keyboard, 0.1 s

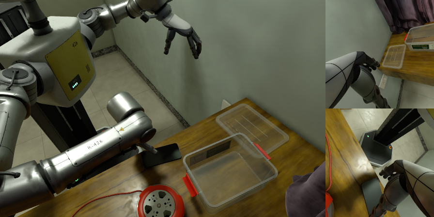R -114 600 396, 47 87 -15, -65 45 61, 104, tips 9 -10 133, 25 112 135, 7 113 135, -11 113 131. L 39 405 697, 0 100 0, -97 0 26, 104, tips 9 10 133, 25 -112 135, 6 -113 135, -11 -113 131. Camera 684, -6 71 70, 100 8 0

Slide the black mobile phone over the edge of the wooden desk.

R> a5 f4 w3 k1 e4 j2
